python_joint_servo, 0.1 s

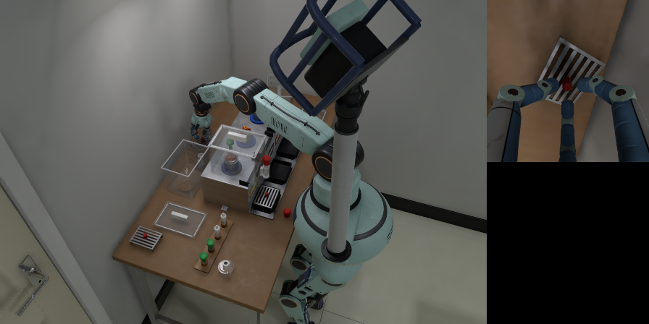R joints 25 75 44 3 51 -2, 626 -310 776, 9 -5 -99, 90 -41 10, 28, tips 0 -22 147, 19 11 146, -19 11 146. Torso joints 308. Base. Camera -87 936 2078, 26 -64 -72, -93 -36 -2
arm.servo_j([0.444, 1.310, 0.762, 0.045, 0.882, -0.039])
arm.gripper.move(0.028)
arm.move_thumb(0.000, -0.022, 0.147)
arm.move_index(0.019, 0.011, 0.146)
arm.move_middle(-0.019, 0.011, 0.146)
torso.move(0.308)
base.move(0.000, 0.000, 0.000)

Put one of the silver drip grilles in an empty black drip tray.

arm.servo_j([0.444, 1.341, 0.737, 0.045, 0.873, -0.039])
arm.gripper.move(0.021)
arm.move_thumb(0.000, -0.019, 0.147)
arm.move_index(0.016, 0.009, 0.146)
arm.move_middle(-0.016, 0.010, 0.146)
